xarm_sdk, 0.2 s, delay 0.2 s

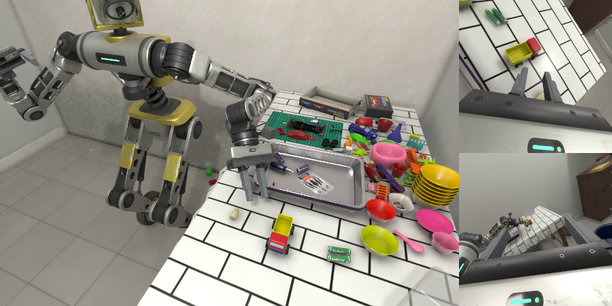R 366 -78 331, 29 95 -7, 92 -30 -24, 110. L 310 564 91, 57 43 -70, 71 -69 16, 31. Camera 759 681 552, -75 -31 -59, -38 92 -1
right.set_servo_cartesian([365.5, -78.3, 331.4, -106.1, -75.4, -1.5])
right.set_gripper_position(850)
left.set_servo_cartesian([310.2, 563.8, 91.2, 167.4, -44.5, 54.8])
left.set_gripper_position(236)

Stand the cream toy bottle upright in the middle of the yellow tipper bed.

right.set_servo_cartesian([365.6, -78.3, 331.2, -106.1, -75.4, -1.6])
left.set_servo_cartesian([293.5, 538.1, 83.4, 172.5, -44.7, 33.6])
left.set_gripper_position(275)
